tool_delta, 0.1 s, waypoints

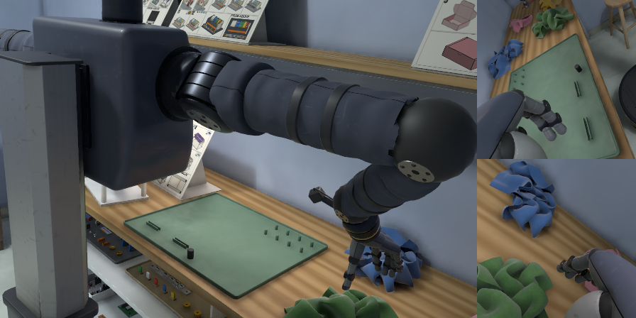R 302 501 805, 0 100 0, 78 0 62, 96, tips 15 -12 123, 21 106 124, 4 106 125, -13 107 122, -28 104 102. L -306 434 1284, -1 100 -1, -86 0 51, 30, tips 15 -24 124, 24 -69 125, 7 -70 125, -10 -40 66, -21 -39 60. Base. Camera 653, 2 31 95, 100 -8 0

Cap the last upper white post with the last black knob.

R500501500500500498500 L519409539500499513501t499500500i500500500m500500500r500500500l500500500 B500500500
